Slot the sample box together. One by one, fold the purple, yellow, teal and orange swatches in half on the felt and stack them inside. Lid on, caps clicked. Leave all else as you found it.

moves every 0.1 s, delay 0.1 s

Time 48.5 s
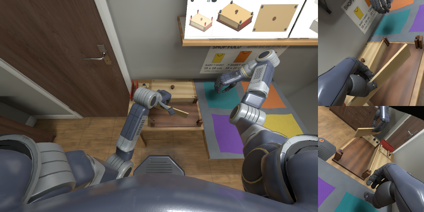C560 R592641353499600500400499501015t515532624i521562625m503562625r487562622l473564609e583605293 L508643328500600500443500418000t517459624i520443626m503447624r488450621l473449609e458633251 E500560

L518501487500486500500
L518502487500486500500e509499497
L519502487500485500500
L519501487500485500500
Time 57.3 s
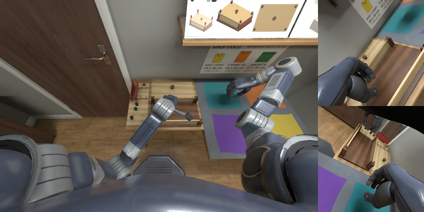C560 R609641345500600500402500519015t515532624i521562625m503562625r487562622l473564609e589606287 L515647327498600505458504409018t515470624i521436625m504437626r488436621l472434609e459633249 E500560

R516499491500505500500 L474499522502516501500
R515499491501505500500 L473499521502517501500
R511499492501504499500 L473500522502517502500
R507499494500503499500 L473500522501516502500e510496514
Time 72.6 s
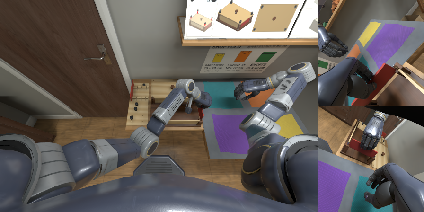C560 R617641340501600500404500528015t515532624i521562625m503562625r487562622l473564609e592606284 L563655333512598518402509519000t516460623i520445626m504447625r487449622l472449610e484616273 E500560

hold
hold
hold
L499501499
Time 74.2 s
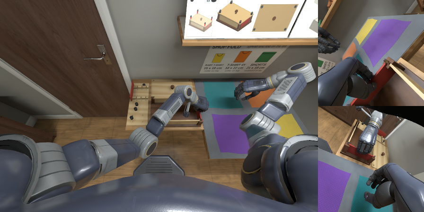C560 R617641340501600500404500528015t515532624i521562625m503562625r487562622l473564609e592606284 L563666333512598518402509519000t515460623i520444626m504447625r487449622l472449610e483617273 E500560

L499504500
hold
hold
hold
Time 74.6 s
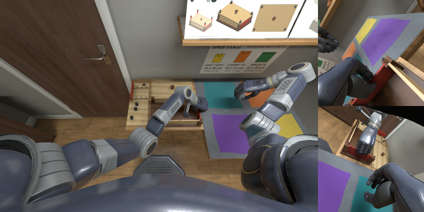C560 R617641340501600500404500528015t515532624i521562625m503562625r487562622l473564609e592606285 L563667334513598518402509519000t515460623i520445626m504447625r487449622l472449610e483617273 E500560

Lt500476489i500516493m501507497r501503499
Lt500492497i500506498m500502499r500501500
Lt500501500i500499500m500499500r500499500l500499500
Lt500502500i500498500m500498500r500498500l500497500
L499501499t500503500i499497500m500497500r500496500l500496500
Lt500503500i499496500m500496500r500495500l500495500
Lt500509500i500492499m500492500r500490500l500487500
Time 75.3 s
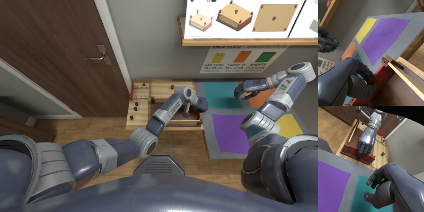C560 R617641340501600500404500528015t515532624i521562625m503562625r487562622l473564609e592606284 L563668334512598518402509519005t516463624i520442626m504444625r487447622l472446609e483617273 E500560

Lt499507500i501494499r501492499
Lt499505501r501492500
Li501499500m500498500
Lr500498500
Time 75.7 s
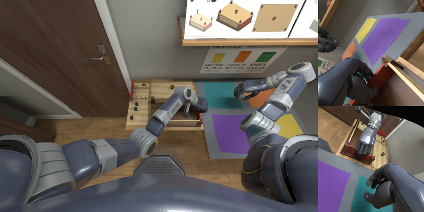C560 R617641340501600500404500528015t515532624i521562625m503562625r487562622l473564609e592606284 L563668334512598518402509519019t515470624i520435625m504437625r488437621l472434609e483617273 E500560

Li501501500
hold
hold
L499490499
L499479499
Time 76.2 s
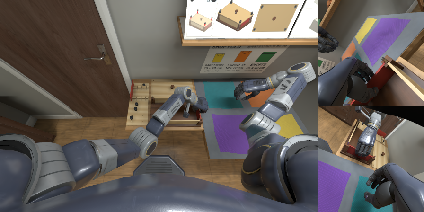C560 R617641340501600500404500528015t515532624i521562625m503562625r487562622l473564609e592606284 L563667333512598518402509519020t515471625i521436625m504436625r488435621l472433609e483617273 E500560

L499468499
L498461499
L492463501
L484472504
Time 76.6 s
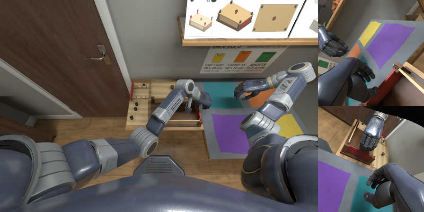C560 R617641340501600500404500528015t515532624i521562625m503562625r487562622l473564609e592606284 L562653334513597518402509519020t515471625i521436625m504436625r488435621l472433609e483617273 E500560

L473485509
L464495512
L459500514499500501500
L459501515e490503504
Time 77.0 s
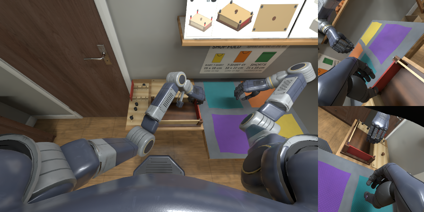C560 R617641340501600500404500528015t515532624i521562625m503562625r487562622l473564609e592606284 L550647338512598518402509519020t515471625i521436625m504436625r488435622l472433609e480618274 E500560

L459500515e491503504
L459500514500499501500e489502505
L458501514e489501507
L458501514500500501500
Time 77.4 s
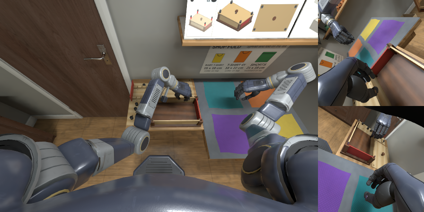C560 R617641340501600500404500528015t515532624i521562625m503562625r487562622l473564609e592607284 L532648345511598518402508518020t515471625i521436625m504436625r488435622l472433609e475620276 E500560

L459501514
L459500515500499501500
L459501515
L459501514499500501500
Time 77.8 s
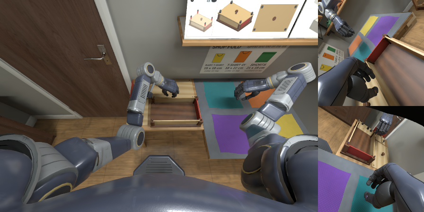C560 R617641340501600500404500528015t515532624i521562625m503562625r487562622l473564609e592606284 L514648352510598518402507517020t515471625i521436625m504436625r488435622l472433609e470620279 E500560

L459500514499500501500
L459500514
L458501514500500501500
L458501514
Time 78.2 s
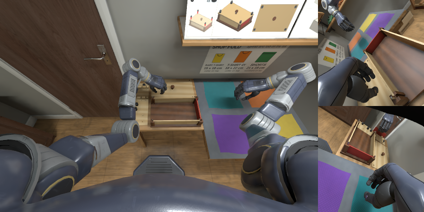C560 R617641340501600500404500528015t515532624i521562625m503562625r487562622l473564609e592606284 L496649358510598517402507517020t515471625i521436625m504436625r488435622l472433609e465619284 E500560

L459500514500499501500
L459500514500499502500
L459500514
L459501514
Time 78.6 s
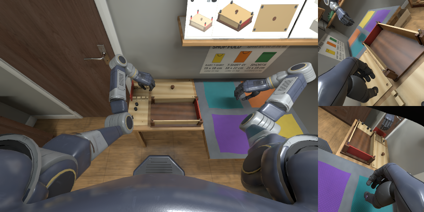C560 R617641340501600500404500528015t515532624i521562625m503562625r487562622l473564609e592606284 L478650365508598517401505517020t515471625i521436625m504436625r488435622l472433609e458616291 E500560

L459501515
L458500515500499501500
L459500514
L462503512500500501500
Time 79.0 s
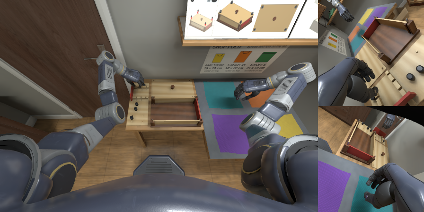C560 R617641340501600500404500528015t515532624i521562625m503562625r487562622l473564609e592606284 L461650372507598516401504516020t515471625i521436625m504436625r488435622l472433609e449610298 E500560

L471513509
L481522506
L491524502
L497521499
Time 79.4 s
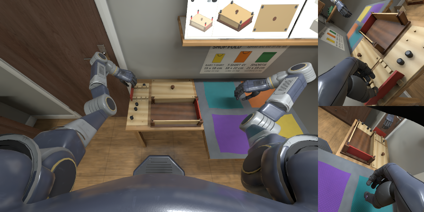C560 R617641340501600500404500528015t515532624i521562625m503562625r487562622l473564609e593606284 L450657376506599516401504516020t515471625i521436625m504436625r488435621l472433609e441604303 E500560

L500512498
hold
hold
hold
hold
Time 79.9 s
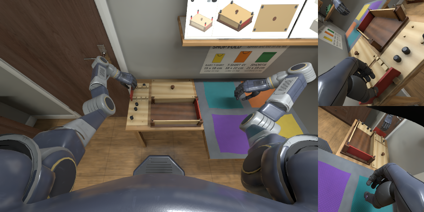C560 R617641340501600500404500528015t515532624i521562625m503562625r487562622l473564609e592606284 L450662376506598516401503516020t515471625i521436625m504436625r488435621l472433609e440604303 E500560

L500502499
L499506499
L499511499500499501500
L499513498
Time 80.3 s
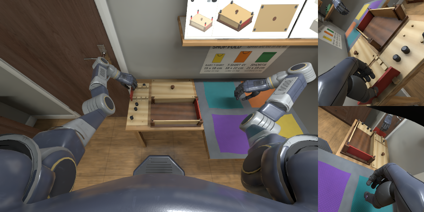C560 R617641340501600500404500528015t515532624i521562625m503562625r487562622l473564609e592606284 L450664376506599516401503516020t515471625i521436625m504436625r488435621l472433609e440603304 E500560

L499511498
L499508498501500500500
hold
hold
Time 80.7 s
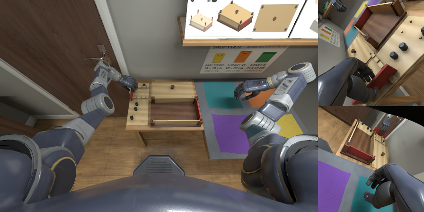C560 R617641340501600500404500528015t515532624i521562625m503562625r487562622l473564609e592606284 L450669376505599516401503515020t515471625i521436625m504436625r488435621l472433609e439603304 E500560

L500499498
Lt500495500i500503501m500503501r500504500l500505500
Lt500494500i500504501m500504501r500505500l500506500
Li500505500m500505500r500505500l500506500
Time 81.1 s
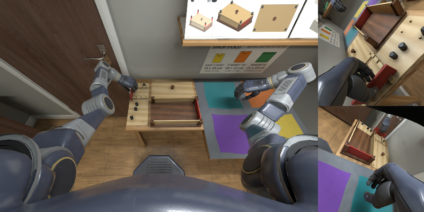C560 R617641340501600500404500528015t515532624i521562625m503562625r487562622l473564609e592606284 L450669376505598517401502515017t515469625i521437626m504437625r488437622l472436610e439603303 E500560

Lt500495500i500507500m500506500r500505500l501506500
Lt500495500i500507500m500506500r500505500l501506500
Lt500495500i500506500m500505500r500505500l500506500
Lt500499500i500503499m500506500r500505500l500505500
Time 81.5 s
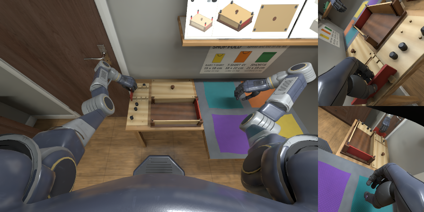C560 R617641340501600500404500528015t515532624i521562625m503562625r487562622l473564609e592606284 L450669376505598517401503515004t515463625i521444626m504444626r488444622l473443610e439603303 E500560

Lt501492497i499507498m500502499r500507500l500505500
Lt503478491i499513495m501504497
Lt504465482i498519491m501506495
Lt505464481i498521490m501508495r501506497
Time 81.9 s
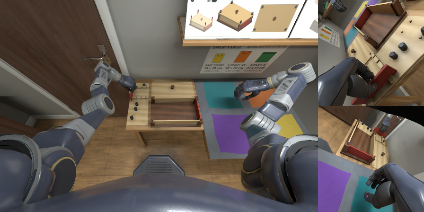C560 R617641340501600500404500528015t515532624i521562625m503562625r487562622l473564609e592606284 L450669376505598517401503515001t515462624i522445626m504447625r487449622l472449610e439603303 E500560

Li496522490m500509496r501507497l500501500
Lt501466482
Li495523489m500508496
Lr502507497
L499498499
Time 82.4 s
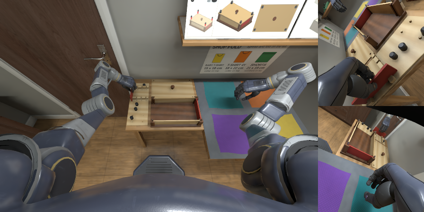C560 R617641340501600500404500528015t515532624i521562625m503562625r487562622l473564609e592606284 L450669376505598517401503515000t516461624i522445626m503447625r487450622l472450610e439603303 E500560

L499491499
L499481499
L500471498
L500464498e509500501
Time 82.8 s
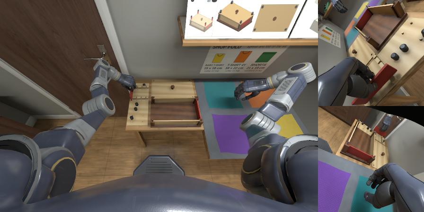C560 R617641340501600500404501528015t515532624i521562625m503562625r487562622l473564609e592606284 L450665376505598517401503515000t516461624i522445626m503448624r488450622l472450610e440604303 E500560

L500462498
L500462498
L505468494
L510477487
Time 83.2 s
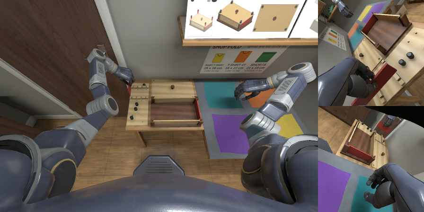C560 R617641340501600500404500528015t515532624i521562625m503562625r487562622l473564609e592606284 L450649376505598517401502515000t516461624i522445626m503448624r488451622l472450610e443604303 E500560

L517489479
L522496473t501466482m501506497
L525500470
L526501470
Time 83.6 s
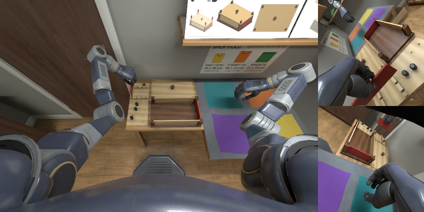C560 R617641340501600500404501528015t515532624i521562625m503562625r487562622l473564609e592606284 L457643368505598517401502515000t516461624i522445626m503448624r488451622l472450610e449611297 E500560

L525501471
L525501471
L525501470
L525501470
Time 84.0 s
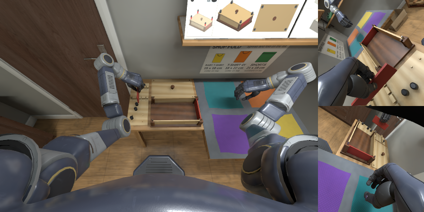C560 R617641340501600500404500528015t515532624i521562625m503562625r487562622l473564609e592606284 L468643355505598517401502515000t516461624i522445626m504448624r488451622l472450610e456620286 E500560

L525501471
L525501471
L525502471
L524504472t500466482r501507496
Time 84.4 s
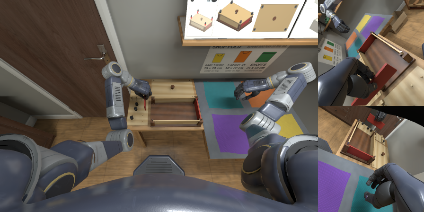C560 R617641340501600500404500528015t515532624i521562625m503562625r487562622l473564609e592606284 L480644343505598517401502515000t516461624i522445626m504448624r488451622l472450610e459626275 E500560

L519505477
L513504484
L507502492
hold
